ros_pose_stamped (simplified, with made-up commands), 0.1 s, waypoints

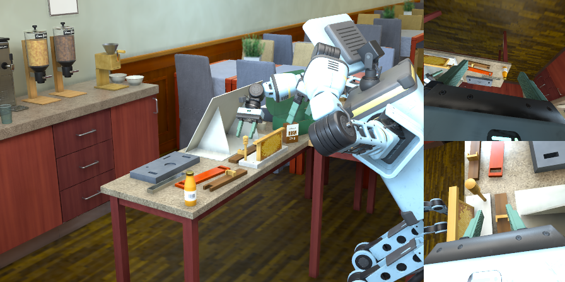R 658 -238 106, 9 63 -77, 99 -15 -1, 50. L 336 266 350, 35 -12 -93, 32 95 0, 110. Base. Camera 63 1897 791, 31 -90 -31, -95 -33 -1
right_pose: {position: {x: 0.6581, y: -0.2376, z: 0.1063}, orientation: {x: -0.715, y: -0.611, z: -0.253, w: 0.226}}
right_gripper: {position: 0.0495}
left_pose: {position: {x: 0.3356, y: 0.2663, z: 0.3499}, orientation: {x: 0.158, y: 0.969, z: -0.031, w: 0.185}}
left_gripper: {position: 0.1100}
base: {forward: 0.0000, left: 0.0000, turn_left: 0.000}

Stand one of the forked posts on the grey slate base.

right_pose: {position: {x: 0.6696, y: -0.2365, z: 0.0781}, orientation: {x: -0.740, y: -0.576, z: -0.273, w: 0.214}}
left_pose: {position: {x: 0.3295, y: 0.2663, z: 0.3521}, orientation: {x: 0.158, y: 0.971, z: -0.030, w: 0.175}}
